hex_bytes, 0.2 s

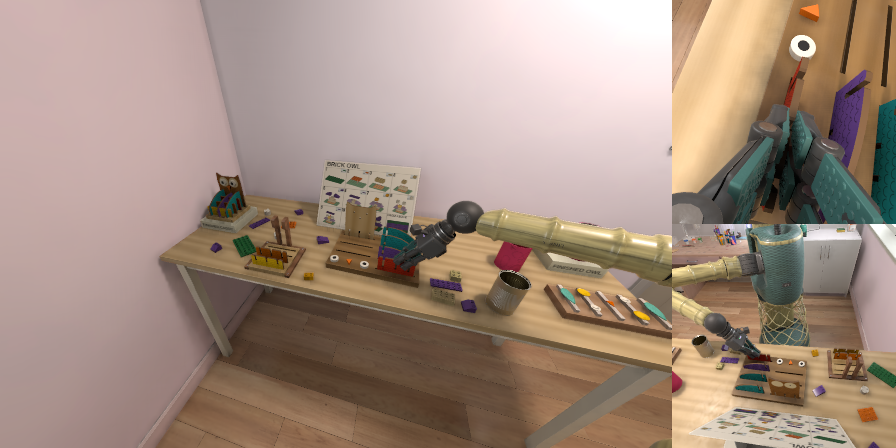R 216 494 549, -54 82 17, 30 0 96, 5. Base. Head -8 33. Camera 571, 0 54 84, 100 0 0

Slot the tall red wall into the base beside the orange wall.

800800800800800800FFF800800800800800
